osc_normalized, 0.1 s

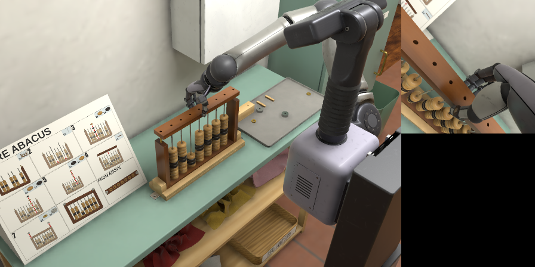R 463 21 233, -5 -2 -100, 100 1 -5, 35, tips 12 14 104, 18 61 105, 4 62 106, -11 62 102. Base. Camera -312 753 1086, 54 -52 -66, -69 -72 0

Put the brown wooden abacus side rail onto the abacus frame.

[-0.004, 0.002, 0.012, -0.018, 0.001, -0.002, 0.50, 0.000, 0.000, 0.000, 0.000, 0.000, 0.000, 0.000, 0.000, 0.000, 0.000, 0.000, 0.000, 0.000, 0.000, 0.000]
